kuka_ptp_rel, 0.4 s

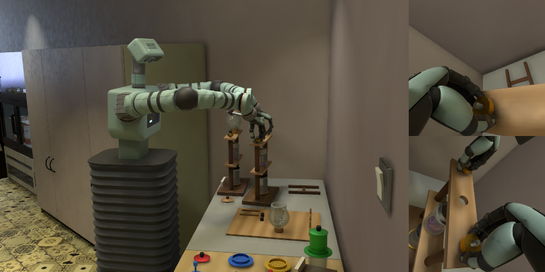R joints 95 46 -85 83 106 -53 26, 579 -50 302, 0 0 -100, 69 72 0, 22, tips 11 21 104, 18 56 105, 3 56 104. L joints 92 39 -77 81 92 -107 127, 604 119 300, -1 0 -100, -85 -53 1, 23, tips 15 -21 104, 18 -56 105, 3 -56 104. Torso joints 299. Base. Camera 736 -1928 697, -20 96 -20, 98 20 -3

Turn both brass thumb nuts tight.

R: PTP_REL {A1 11.34, A2 -5.90, A3 -13.05, A4 4.58, A5 -13.73, A6 -15.35, A7 64.89}
R: GRIP(7.0)
L: PTP_REL {A1 -8.99, A2 8.01, A3 10.27, A4 5.18, A5 -5.84, A6 25.95, A7 -52.94}
L: GRIP(8.0)
L: SET_index({index_x -0.4, index_y 1.1, index_z -0.1})
